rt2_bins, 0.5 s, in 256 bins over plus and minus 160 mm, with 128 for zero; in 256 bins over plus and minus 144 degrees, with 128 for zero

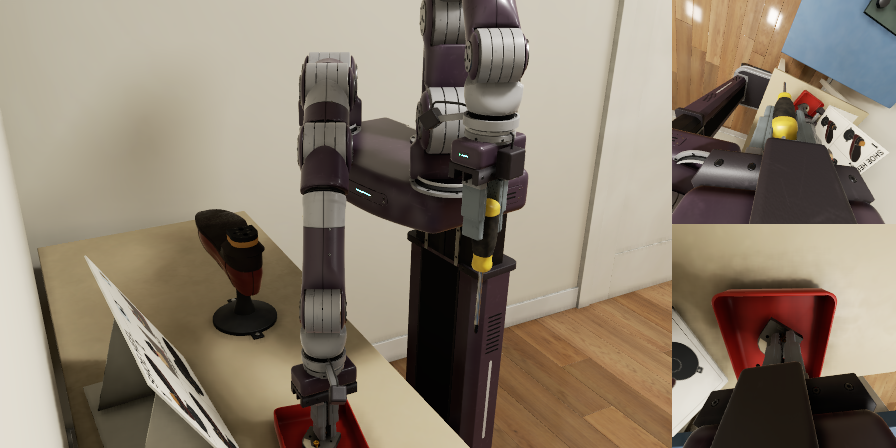R 332 231 30, 0 -1 -100, -99 12 0, 8. L 180 398 419, 0 0 -100, 99 14 0, 29. Base. Camera 798 1023 795, -48 -78 -40, -85 53 -1

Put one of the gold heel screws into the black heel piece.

0 129 126 159 128 128 128 254 128 128 128 128 128 128 255 128 128 128
